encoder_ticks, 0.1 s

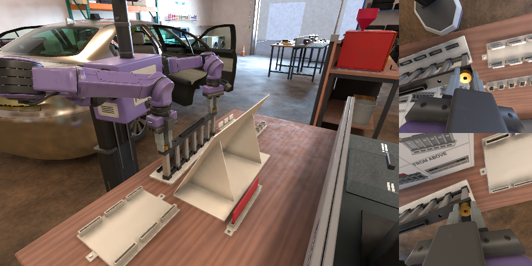R joints 154 68 30 137 -46 -93 102, 357 -255 153, 0 0 -100, -32 -95 0, 24. L joints 94 52 92 123 -47 -114 -107, 406 150 154, 0 0 -100, 59 81 0, 26. Torso joints 790. Base. Camera 711 -830 537, -32 83 -45, 93 36 -1
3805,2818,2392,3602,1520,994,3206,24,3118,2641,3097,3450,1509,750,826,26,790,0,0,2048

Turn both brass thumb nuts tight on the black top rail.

3832,2809,2366,3606,1519,1013,3583,15,3051,2639,3165,3455,1505,699,483,0,790,0,0,2048
